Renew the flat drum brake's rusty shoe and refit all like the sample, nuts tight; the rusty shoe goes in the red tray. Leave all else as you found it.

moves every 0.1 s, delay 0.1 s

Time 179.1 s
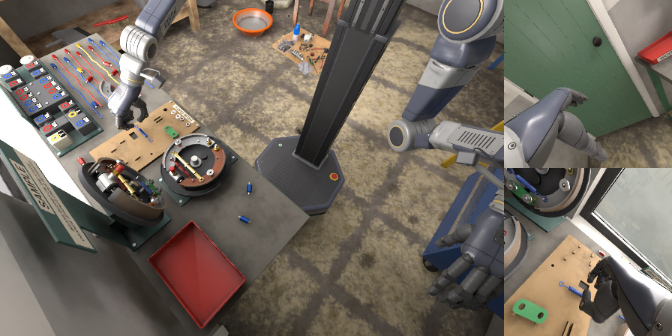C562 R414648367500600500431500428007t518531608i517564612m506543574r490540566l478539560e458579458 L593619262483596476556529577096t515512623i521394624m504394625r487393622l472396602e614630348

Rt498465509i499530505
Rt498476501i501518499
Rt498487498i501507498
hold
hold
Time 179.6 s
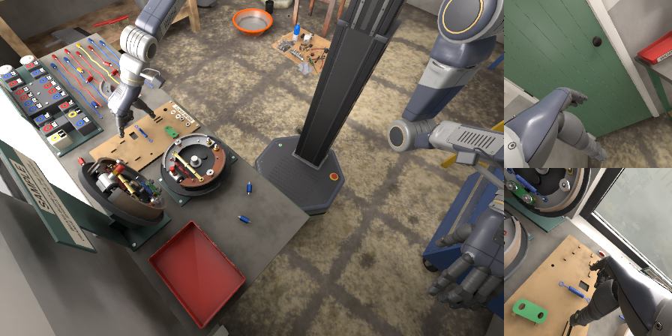C562 R414648367500600500431500428068t516490623i515604624m506543574r490540566l478539560e458579458 L593619262483596476556529577096t515512623i521394624m504394625r487393622l472396602e614630348

hold
R502490500t500511501i500496500
R503480499t500518502i500489500
R504476498t500517502
R506477496t500514501
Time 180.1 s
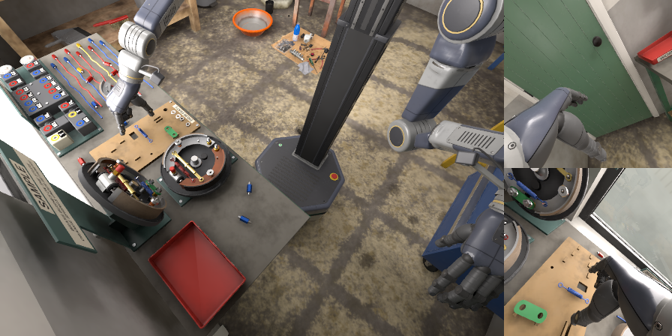C562 R414644366500600500431500428058t515497624i515596627m506543574r490540566l478539560e458577459 L593619262483596476556529577096t515512623i521394624m504394625r487393622l472396602e614630348

R510479493t500511500i500492499e495488497
R512481491t500509500i500488500
R514484490499500501500t500509499i500488500
R516487489498500502500t500509500i500488500
R518490488496500504500t500509500i500488500
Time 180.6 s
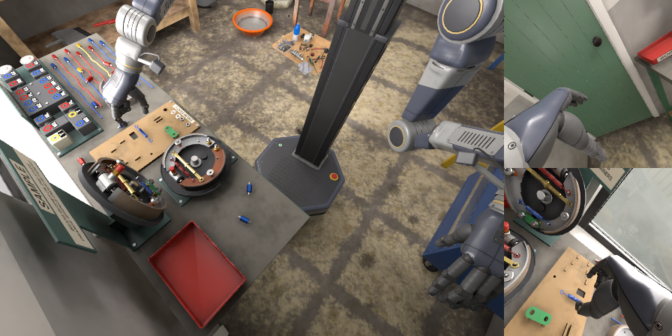C562 R419633362499600499430499428032t515515625i515579625m506543574r490540566l478539560e456572458 L593619262483596476556529577096t515512623i521394624m504394625r487393622l472396602e614630348

R519493488495500505500t500509500i500488500
R519495488495500505500t500510500i500488500
R519496487495500505500t500510500i500495500e502512497
R520497486495500505500t500504500i500495500e501511495
R520499486496500504500t500504500e501513493
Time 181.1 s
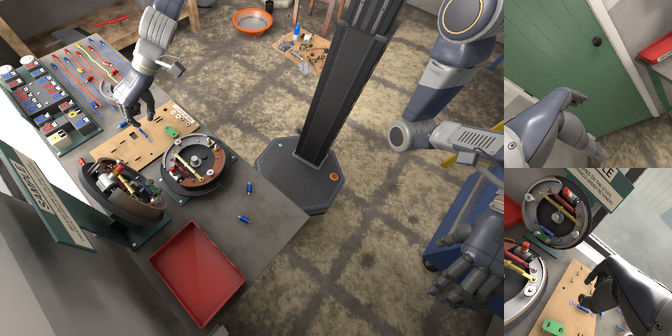C562 R429630355491599491431487429009t515529625i516563626m506543574r490540566l478539560e457578458 L593619262483596476556529577096t515512623i521394624m504394625r487393622l472396602e614630348

R520500486496500503500t500503499i500494499
R520500486496500503500t500502500i500499500
R520500486497500504500
R520501486497500504500
R520502486496499505500
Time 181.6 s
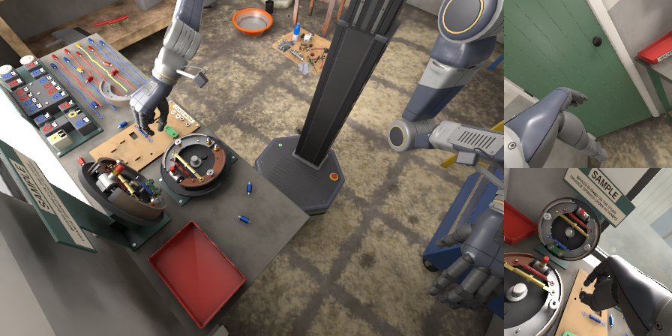C562 R439630347484597484432477430004t515533624i516560626m506543574r490540566l478539560e459586453 L593619262483596476556529577096t515512623i521394624m504394625r487393622l472396602e614630348

R519503487495500505500
R519504488494500505500e508520491
R518506489494500505500
R517508489
R516511488499500502500
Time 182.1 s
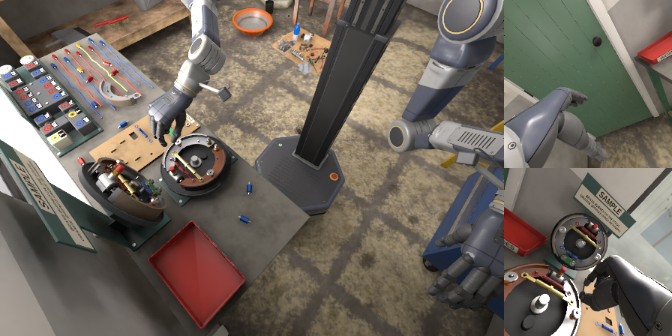C562 R449632339475593474435464433004t515533625i516560626m506543574r490540566l478539560e463597448 L593619262483596476556529577096t515512623i521394624m504394625r487393622l472396602e614630348

R514515489
R511518492
R508517495
R504516498e504505498
R502513500e502502500
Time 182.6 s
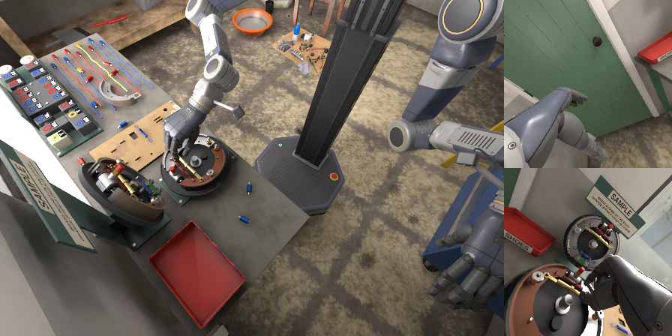C562 R455640334474593474436463433004t515533625i516560626m506543574r490540566l478539560e467605443 L593619261483596476556529577096t515512623i521394624m504394625r487393622l472396602e614630348

R501509501
R501506501
R500505501
R500503501
hold
